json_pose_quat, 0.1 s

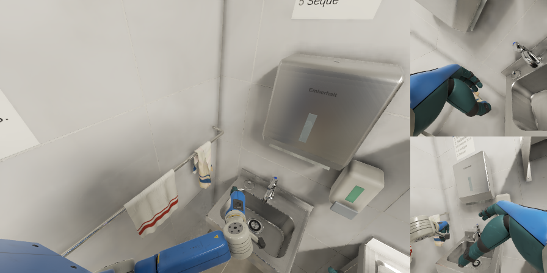R 291 -215 1208, 57 70 -44, 82 -41 41, 96, tips 15 -12 123, 21 106 124, 4 106 125. L 553 6 1100, 48 19 -85, -87 1 -49, 42, tips 15 -19 124, 21 -75 125, 4 -75 125. Base. Head 14 36. Camera 136 19 1719, 79 20 -58, 24 -97 0
{"right": {"position": [0.291, -0.215, 1.208], "rotation": [0.110, -0.660, -0.533, -0.519], "gripper": 0.096, "thumb": [0.015, -0.012, 0.123], "index": [0.021, 0.106, 0.124], "middle": [0.004, 0.106, 0.125]}, "left": {"position": [0.553, 0.006, 1.100], "rotation": [0.246, -0.695, 0.666, -0.111], "gripper": 0.042, "thumb": [0.015, -0.019, 0.124], "index": [0.021, -0.075, 0.125], "middle": [0.004, -0.075, 0.125]}, "base": [0.000, 0.000, 0.000], "head": [0.246, 0.620]}

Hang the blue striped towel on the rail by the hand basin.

{"done": true}
